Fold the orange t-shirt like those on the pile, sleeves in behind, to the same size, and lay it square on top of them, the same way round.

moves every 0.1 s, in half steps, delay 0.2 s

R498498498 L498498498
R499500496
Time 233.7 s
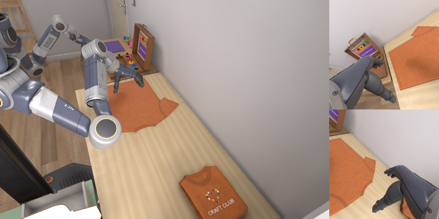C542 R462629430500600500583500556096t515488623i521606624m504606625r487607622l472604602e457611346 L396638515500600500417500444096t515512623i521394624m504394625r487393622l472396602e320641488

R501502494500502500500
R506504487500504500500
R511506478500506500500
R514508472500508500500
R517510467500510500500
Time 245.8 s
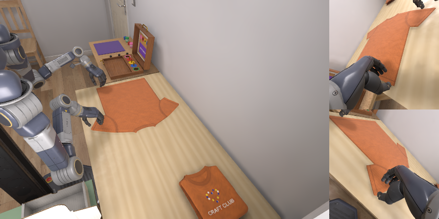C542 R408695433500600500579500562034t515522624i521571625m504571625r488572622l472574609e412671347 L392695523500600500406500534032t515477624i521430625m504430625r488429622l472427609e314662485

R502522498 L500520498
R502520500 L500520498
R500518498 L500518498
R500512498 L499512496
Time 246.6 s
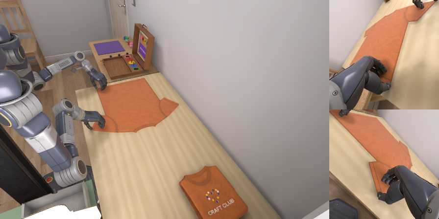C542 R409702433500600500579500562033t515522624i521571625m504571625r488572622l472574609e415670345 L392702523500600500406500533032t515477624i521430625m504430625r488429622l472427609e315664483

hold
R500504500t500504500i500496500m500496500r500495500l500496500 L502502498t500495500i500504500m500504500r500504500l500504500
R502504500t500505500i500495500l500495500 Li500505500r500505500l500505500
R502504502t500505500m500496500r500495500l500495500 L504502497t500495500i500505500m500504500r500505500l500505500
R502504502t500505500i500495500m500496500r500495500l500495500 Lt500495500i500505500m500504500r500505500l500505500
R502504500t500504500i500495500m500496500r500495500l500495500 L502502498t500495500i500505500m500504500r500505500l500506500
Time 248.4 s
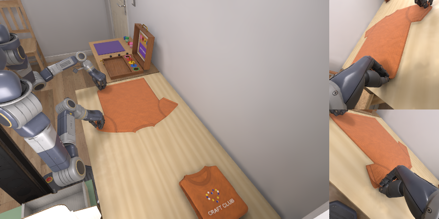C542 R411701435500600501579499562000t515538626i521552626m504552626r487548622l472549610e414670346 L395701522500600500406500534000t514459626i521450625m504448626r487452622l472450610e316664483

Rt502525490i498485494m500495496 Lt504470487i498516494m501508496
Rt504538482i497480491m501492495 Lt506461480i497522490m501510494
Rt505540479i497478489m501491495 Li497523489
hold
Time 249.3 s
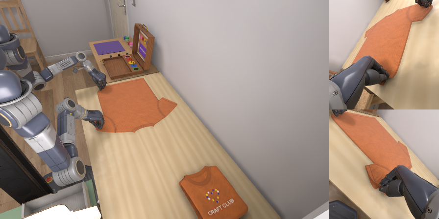C542 R411702435500600500579500562000t515541625i522551626m504551625r487547621l472549610e414670346 L395702522500600500406500534000t514452624i522450626m504452625r487453622l472451610e316664483

R508472503498502502500 L500490500
R511462504 L502484500500498502500
R513458506500504502500e435518524 L504482501500496502500
R517460508500504502500 L505482503498496502500
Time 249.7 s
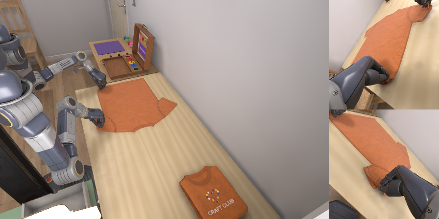C542 R413697436499600499579501561000t515541625i523551626m504551625r487547621l472549610e408672348 L395700522499600499405499533000t514452624i522450626m504452625r487453622l472451610e316663485

R519464505498504502500e363512543 L505482503498496502500l500501500
R521464507498504502500e336498567 L506484501499494504500
R526460510498504502500e361482587 L507484503t501502501i499501500m500497500r500496500l500499500
R531460516498504502500e409472594 L509482505499494504500t501505500i499500500l500496500
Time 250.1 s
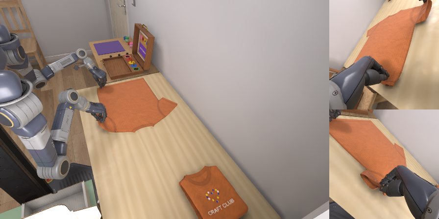C542 R417689438496600498581504559000t515541625i523551626m504551625r487547621l472549610e380675358 L396697523497600498404498529000t514452624i522450626m504452625r487453622l472451610e317661487

R535464517499504504500 L513484504499492506500
R539468517497504505500 L515486506499492506500
R541470516497504505500 L515486506499492506500t502483493i498511495m500504498
R539474517499504504500 L515488506499494506500t502485494i498509496m500503498
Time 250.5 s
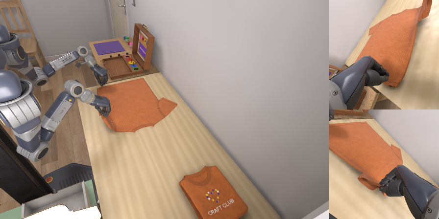C542 R424680442493600497583508556000t515541625i523551626m504551625r487547621l472549610e365668380 L398693525493600497403494525000t514457624i522448626m504450625r487449622l472448610e319659491

R537478515498504502500 L515490506499494504500t501493497i499504498m500502499
R532482513498504502500e497466561 L513490504499494504500t501499499i500502499m500501500
R528486510500504502500e490460556 L511492504499496504500t501498499m500501500
R521490507500504502500e496470541 L508496503500496502500
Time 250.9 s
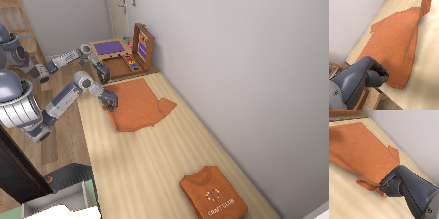C542 R432675446490599494584512553000t515541625i523551626m504551625r487547621l472549610e364660396 L402691527489599495402490520000t513456624i521449626m504450625r487449622l472447610e322656495

R515494504e504484524 L506496501500498500500
R508496501
R502498500500500500500 Li500502500
Lt501497499
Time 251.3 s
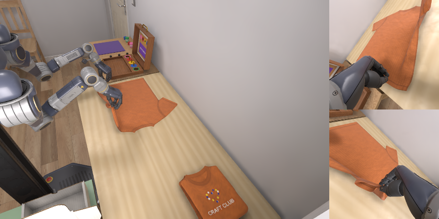C542 R437673448488599494585513551000t515541625i523551626m504551625r487547621l472549610e363656402 L403690528488599494402489518000t514457624i522449625m504450625r487449622l472447610e323655497

Li500502499
Lt501498499
Lt500498499i500501499
Lt500498499i500499500
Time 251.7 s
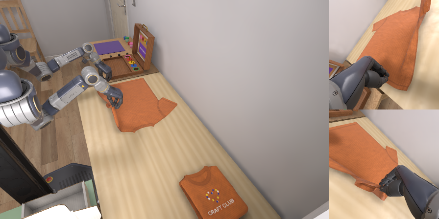C542 R437673448488599494585514551000t515541625i523551626m504551625r487547621l472549610e363656402 L403690528488599494402489518000t514457624i522450626m504450625r487449622l472447610e323655497

hold
Lt501497499
hold
hold
hold
hold
hold
Lt500497499
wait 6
Li501498501
hold
hold
Lt500498499
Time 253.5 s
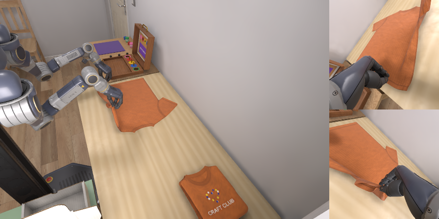C542 R437673448488599494585514551000t515541625i523551626m504551625r487547621l472549610e363656402 L403690528488599494402489518000t514458624i523449626m504450625r487449622l472447610e323655497

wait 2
Lt500498499
Li500500499
L499498496t499505501i501494501m500494501r500493501l499493501
L497500492500502500500t499519501i501481501m500484501r499482501l498485501
L492500487502506498500t499527501i500474502m500475501r500479500l500478500
L489500483501510496500t500522500i500479500m500482500r500480499
L489502479501514496500t501512499i498487498m500487499
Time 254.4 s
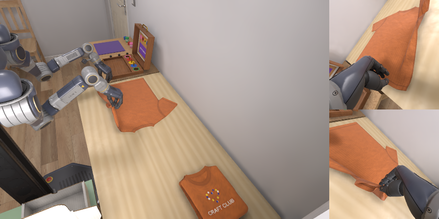C542 R437673448488599494585514551000t515541625i523551626m504551625r487547621l472549610e363656402 L403690526488599495403490520025t513474625i523434628m504435626r487433623l471433611e323656496

L486504476501514494500l501493499
L484506474501516494500t501501500i499498499
L484508474503518493500
L487508478503520492500t501499501
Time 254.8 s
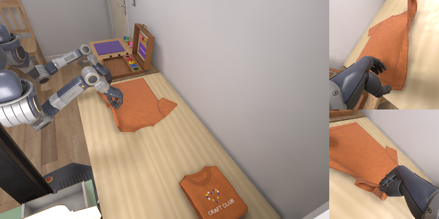C542 R437673448488599494585514551000t515541625i523551626m504551625r487547621l472549610e363656402 L400692522492600497405493530049t514486624i522421626m504422625r487422622l472420609e320659492

L489510479503522492500e488504490
L492512485503522492500i499501499
L493512491501518494500
L495512493499512496500
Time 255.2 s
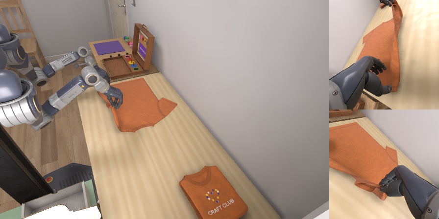C542 R437673448488599494585514551000t515541625i523551626m504551625r487547621l472549610e363656402 L398694518498600500411499545048t515485625i521422626m504422625r487421622l472419609e317660489

L499514496
L500514498
L500516498
L500514498
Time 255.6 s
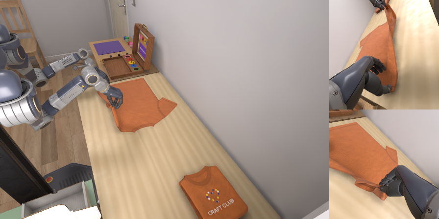C542 R437673448488599494585514551000t515541625i523551626m504551625r487547621l472549610e363656402 L397698518500600500413500550047t515485625i521422625m504422625r487421622l472419609e318661488

L500512498
L500512498
L499510496
L499506496
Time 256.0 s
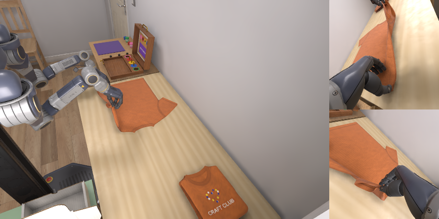C542 R437673448488599494585514551000t515541625i523551626m504551625r487547621l472549610e363656402 L397701518500600500413500550047t515485625i521422625m504422625r487421622l472419609e318662487

L500504498
hold
Lt501499500
Li501499501
hold
Lt501495499i500503500m500504500r500505500l500504500
L501504496t500495500i500505500
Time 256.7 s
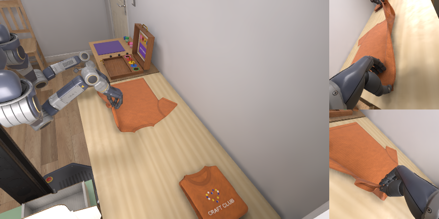C542 R437673448488599494585513551000t515541625i523551626m504551625r487547621l472549610e364656402 L397702518500600500413500550047t515485625i521422626m504422625r487421622l472419609e318662487

Lt500495500i500505500m500505500r500505500l500505500
L503504495t500496500i500505500m500504500r500506500l500505500
L503504495t500496500i500506500m500505500r500506500l500505500
L503504495t500496500i500506500m500504500r500506500l500505500
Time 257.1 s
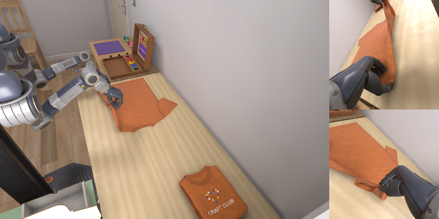C542 R437673448488599494585513551000t515541625i523551626m504551625r487547621l472549610e363656402 L398702517500600500413500550039t515481624i521427626m504427625r487428622l472425609e318662487

L503504495t500496500i500506500m500504500r500506500l500505500
L503504495t500495500i500506500m500505500r500506500l500505500
L503504495t500495500i500506500r500506500l500505500
L503504495t501495500i500507500m500505500r500506500l500505500
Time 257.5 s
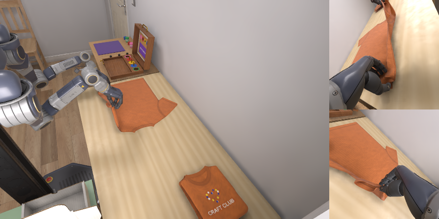C542 R437673448488599494585513551000t515541625i523551626m504551625r487547621l472549610e363656402 L399701517500600500413500550030t514478624i521433626m504432625r487436622l472432609e319662487

L501504496t501494500i500507500m500505500r500506500l501506500
L501504496t500494500i500507499m500505500r500506500l501506500
L503504493t500494500i500508499m500505500r500506500l500506500
Lt500494500i500507499m500505500r500506499l500505500
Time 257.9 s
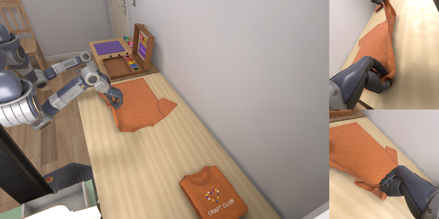C542 R437673448488599494585514551000t515541625i523551626m504551625r487547621l472549610e363656402 L400701516500600500413501550018t515472625i521440626m504438625r487443622l473439609e319662487

L503504495t500494500i500506500m500505500r500506499l500505500
L503504495t501493500i500506500m500505500r500506500l500506500
L503504495t501493499i500506499m500505500l500506500
Lt501492499i500506498m500505500l500505500
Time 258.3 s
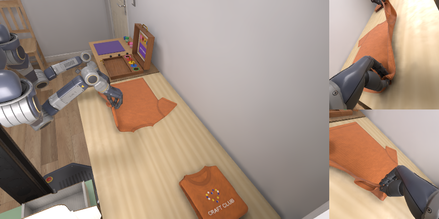C542 R437673448488599494585513551000t515541625i523551626m504551625r487547621l472549610e363656402 L401701516500600500413500550006t514466625i522447626m504444625r487451622l472446610e320662487

Lt501495499m500505500
Lt501497499m500505500
Lt501495499i499501500m500501500
Lt501489498i499504499m500501499
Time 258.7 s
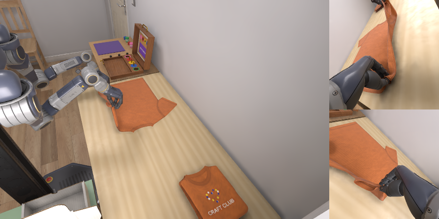C542 R437673448488599494585513551000t515541625i523551626m504551625r487547621l472549610e363656402 L401701516500600500413500550001t514465625i522449625m504449626r487453622l472451610e320662487

Lt502484495i498507497m500502498
Lt502480493i499510496m500505497
Li499510496
Lm501505498
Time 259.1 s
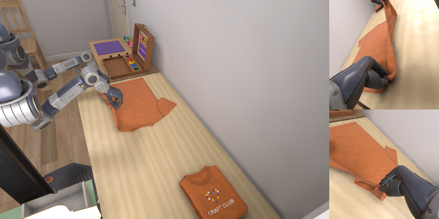C542 R437673448488599494585513551000t515541625i523551626m504551625r487547621l472549610e363656402 L401701516500600500413500550000t514463625i522448626m503449625r487453622l472451609e320662487

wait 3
L499500496
L500496498500498502500
L500490500498496502500
L500482502499496504500
L503476504499496504500
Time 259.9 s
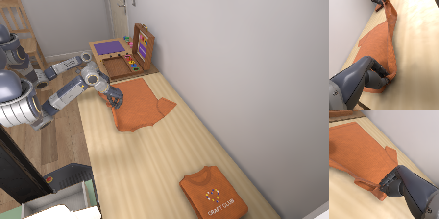C542 R437673448488599494585514551000t515541625i523551626m504551625r487547621l472549610e363656402 L401701516499600500413500549000t514463625i522448626m504448626r487453622l472451609e320662487

L507474505499494504500
L509476507499494506500
L509476509499494506500
L511478508497492507500
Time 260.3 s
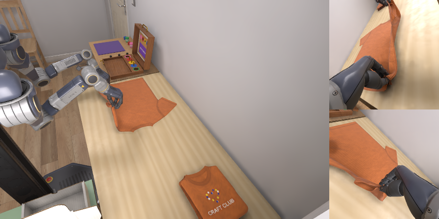C542 R437673448488599494585514551000t515541625i523551626m504551625r487547621l472549610e363656402 L402696517496600498411497546000t514463625i522448626m504448626r487453622l472451609e321659491

L515480508497490508500
L518482510497492508500
L516486510499494506500e514480524
L511490504499496504500
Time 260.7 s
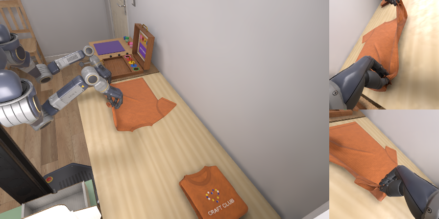C542 R437673448488599494585514551000t515541625i523551626m504551625r487547621l472549610e363656402 L405692519490599496409493540000t514463625i522449626m504448626r487453622l472451609e325656496

L507494503
L502496502500498500500
hold
hold
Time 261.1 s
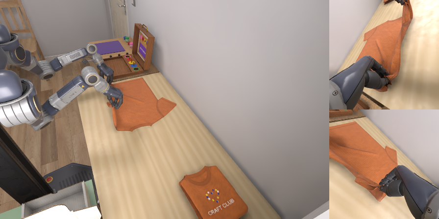C542 R437673448488599494585514551000t515541625i523551626m504551625r487547621l472549610e363656402 L407690521487599494408490538000t514463625i522449626m504448626r487453622l472451609e327654499

hold
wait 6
R497500494 L495498495 B501501499
R493500493 L493498493 B503501498
R491498493500498500500 L489498494500498500500 B505502497
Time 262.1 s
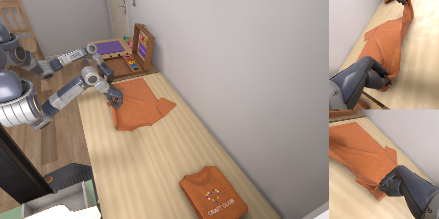C542 R437673448488599494585513551000t515541625i523551626m504551625r487547621l472549610e363656402 L407690521487599494408491538000t514463625i522449626m504448626r487453622l472451609e326654499

R491498493 L487498492 B506503496
R489500492 L484500488500498500500 B507504495
R484500490500498500500 L478500485 B508504494
R482498487500496500500 L475498483500498500500 B510504494
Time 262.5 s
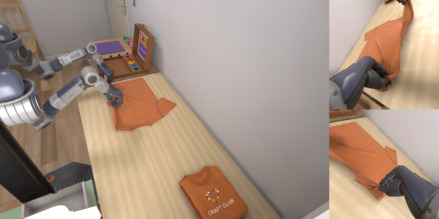C542 R437673448488599494585514551000t515541625i523551626m504551625r487547621l472549610e364657402 L407690521488599494408491537000t514463625i522449626m504448626r487453622l472451609e327656499

R482500485 L473498484500496502500 B511505493
R482500485500498502500 L473498484 B512506492
R480500485500496502500 L471498482500498500500 B513506491
R478498485500496500500 L467498481500496500500 B513506491
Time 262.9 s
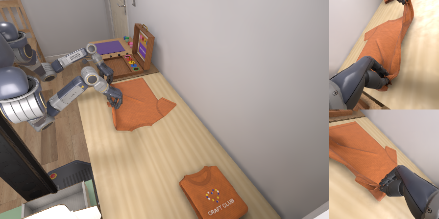C542 R436673448487599494585514551000t515541625i523551626m504551625r487547621l472549610e365658403 L407690521487599494408490538000t514463625i522449626m504448626r487453622l472451609e328659500

R477498483500496500500 L467498479500496500500e474514474 B514506490
R475498481500496500500 L467498479500496500500 B514507490
R475500483500496500500e496514470 L467500479500496500500 B514507490
R476500485500496500500 L467500479500496500500 B514507491
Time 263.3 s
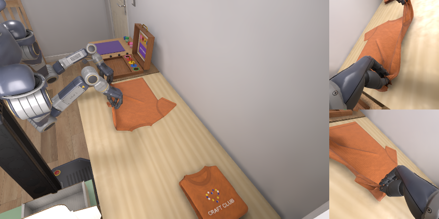C542 R437673448487599494585514551000t515541625i523551626m504551625r487547621l472549610e366660403 L407690521488599494408491537000t514463625i522449626m504448626r487453622l472451609e329662500

R477500483500496500500 L467498479 B515506491
R477500483500496500500 L469498480500496502500 B514506490
R479500483 L471498480500496502500 B513506490
R478498485500496500500 L471498482500496500500 B512506492
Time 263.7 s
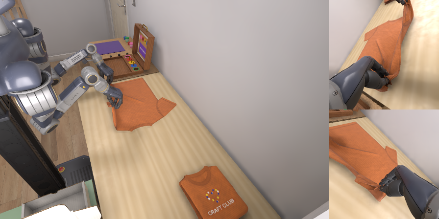C542 R437673448488599494585513551000t515541625i523551626m504551625r487547621l472549610e369663402 L407690521487599494408490537000t514463625i522449626m504448626r487453622l472451609e332666498

R478498487 L469498484 B512506493
R482500487500498500500 L473498484500498500500 B511505493
R486500488500498500500 L478500485 B510504493
R486500488500498502500 L482500487500498500500 B508504494
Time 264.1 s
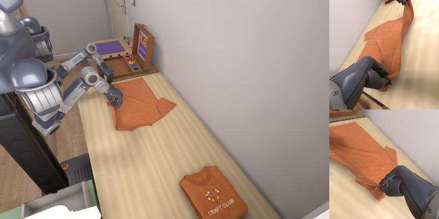C542 R437673448488599494585513551000t515541625i523551626m504551625r487547621l472549610e371664401 L407690521488599494408491538000t514463625i522449626m504448626r487453622l472451609e336669495

R488498490500498502500 L484498488500498502500 B507503495
R489498492500498500500 L485498492e494502489 B506503496
R491500493 L489498494e495502493 B504502497
L495498495e497502494 B502501498
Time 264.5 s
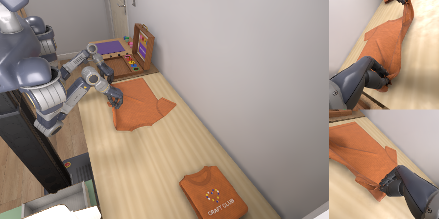C542 R437673448487599494585514551000t515541625i523551626m504551625r487547621l472549610e372665401 L407690521487599494408490538000t514463625i522449626m504448626r487453622l472451609e339670493

L497498496500498500500e499502496
Le498502498
hold
hold
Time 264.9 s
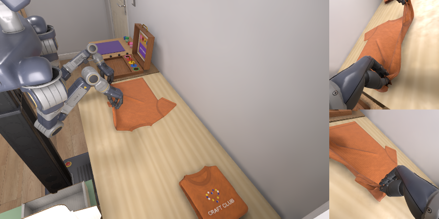C542 R437673448487599494585514551000t515541625i523551626m504551625r487547621l472549610e373665401 L407690521487599494408490537000t514463625i522449626m504448626r487453622l472451609e340671493

hold
hold
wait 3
R504500501500502500500 L500498498502494502500
R513502504 L502498500503488504500
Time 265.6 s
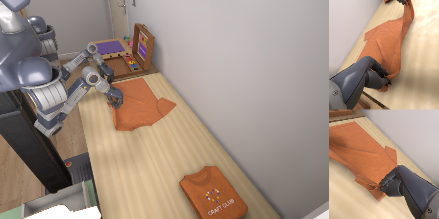C542 R437673448487599494585514551000t515541625i523551626m504551625r487547621l472549610e373665401 L407690521487599494408490537000t514463625i522449626m504448626r487453622l472451609e339671493

R517502506498502502500 L504498499503484504500
R517502506498504502500 L504500499503482504500
R517504508498504502500 L504500499503482504500
R519506507500504502500 L504498501505480505500
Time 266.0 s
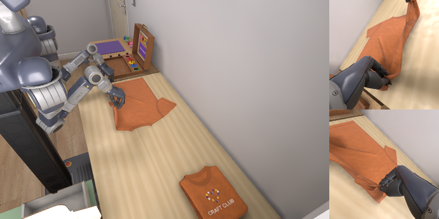C542 R440674450486599493586516549000t515541625i523551626m504551625r487547621l472549610e373664406 L408690522485599494404487526000t514462625i522449626m504448626r487453622l472451609e341671491

R522506509500506502500 L504498501505478505500t503482494
R522506511498506502500 L506500499505478505500
R522508511498504502500 L506502501505476505500
R524510509498504502500 L506502501505474505500
